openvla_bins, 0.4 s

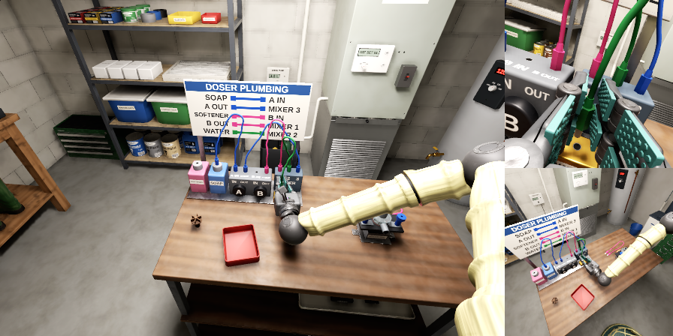R 110 60 922, -5 -54 84, 100 -3 4, 14. Camera 729, 0 -78 -63

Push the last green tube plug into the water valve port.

129 130 129 128 128 128 1
